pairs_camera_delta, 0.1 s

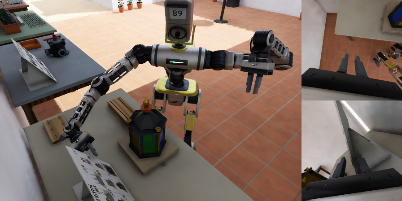R -263 254 875, 64 51 -57, -68 73 -11, 36. L 424 -42 830, -7 96 27, -55 -26 79, 20. Base. Camera 873, -1 -79 -62

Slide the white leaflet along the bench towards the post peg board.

R: position x=+0 y=+0 z=+0 rotation rx=+0.1 ry=+0.0 rz=-0.1 grip=-36 | L: position x=+0 y=+0 z=+0 | base forward=+0 left=+0 turn_left=+0.0
